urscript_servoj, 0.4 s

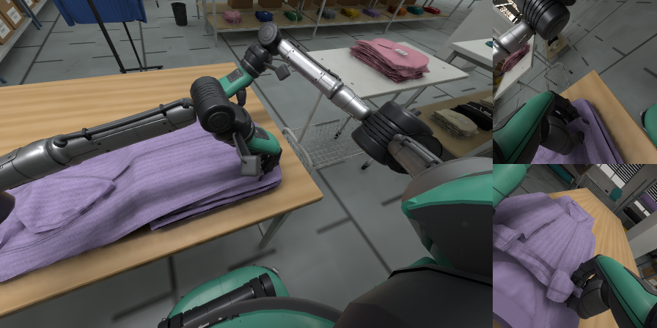R joints 71 40 -50 76 99 -85 -64, 567 -165 65, -1 5 -100, -3 100 5, 18, tips 15 31 124, 21 63 125, 4 64 125, -13 63 122, -28 65 109. L joints 84 11 -81 104 73 -66 3, 361 -170 64, 0 6 -100, -4 100 6, 19, tips 15 -30 124, 21 -64 125, 4 -64 125, -13 -65 121, -28 -67 109. Torso joints 190. Base. Head -22 44. Camera 157 -31 425, 52 -27 -81, -37 -93 7
servoj([1.2364, 0.6944, -0.8650, 1.3225, 1.7249, -1.4865, -1.1198]) # right
rq_move(207) # right
set_thumb([0.015, 0.031, 0.124]) # right
set_index([0.021, 0.063, 0.125]) # right
set_middle([0.004, 0.064, 0.125]) # right
set_ring([-0.013, 0.063, 0.122]) # right
set_little([-0.028, 0.065, 0.109]) # right
servoj([1.4600, 0.1961, -1.4134, 1.8199, 1.2682, -1.1455, 0.0515]) # left
rq_move(204) # left
set_thumb([0.015, -0.030, 0.124]) # left
set_index([0.021, -0.064, 0.125]) # left
set_middle([0.004, -0.064, 0.125]) # left
set_ring([-0.013, -0.065, 0.121]) # left
set_little([-0.028, -0.067, 0.109]) # left
set_torso([0.190])
set_base([0.000, 0.000, 0.0000])
set_head([-0.3829, 0.7691])

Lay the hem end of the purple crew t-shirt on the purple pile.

servoj([1.2342, 0.7009, -0.8610, 1.3167, 1.7279, -1.4921, -1.1311]) # right
rq_move(156) # right
set_thumb([0.015, 0.017, 0.124]) # right
set_index([0.021, 0.074, 0.125]) # right
set_middle([0.004, 0.072, 0.125]) # right
set_ring([-0.013, 0.073, 0.122]) # right
set_little([-0.027, 0.075, 0.109]) # right
servoj([1.4603, 0.1798, -1.4148, 1.8045, 1.2646, -1.1454, 0.0530]) # left
rq_move(151) # left
set_thumb([0.016, -0.015, 0.124]) # left
set_index([0.021, -0.072, 0.125]) # left
set_middle([0.004, -0.072, 0.125]) # left
set_ring([-0.013, -0.073, 0.122]) # left
set_little([-0.027, -0.075, 0.109]) # left
set_head([-0.3816, 0.7691])
